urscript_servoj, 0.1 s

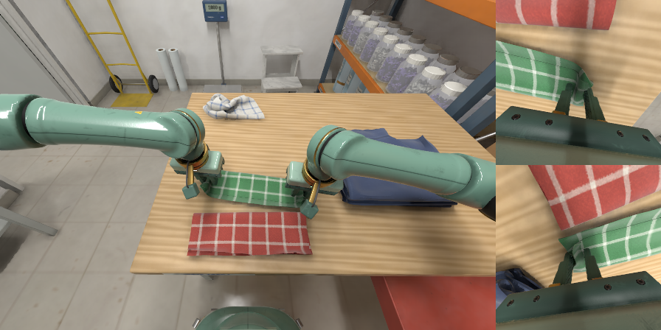R joints 76 41 -76 127 99 -117 129, 436 -139 816, 18 3 -98, 16 99 6, 22. L joints 104 35 -106 116 98 -84 101, 477 109 815, 16 -8 -98, 14 99 -5, 23. Torso joints 222. Base. Head 0 52. Camera 193 0 1248, 61 0 -79, 0 -100 0
servoj([1.3235, 0.7187, -1.3288, 2.2204, 1.7344, -2.0363, 2.2550]) # right
rq_move(204) # right
servoj([1.8124, 0.6053, -1.8458, 2.0213, 1.7179, -1.4575, 1.7546]) # left
rq_move(201) # left
set_torso([0.222])
set_base([0.000, 0.000, 0.0000])
set_head([-0.0001, 0.9091])

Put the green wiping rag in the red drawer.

servoj([1.3254, 0.7046, -1.3341, 2.2127, 1.7324, -2.0381, 2.2624]) # right
rq_move(222) # right
servoj([1.8104, 0.5929, -1.8466, 2.0178, 1.7144, -1.4573, 1.7640]) # left
rq_move(223) # left
set_head([-0.0023, 0.9093])
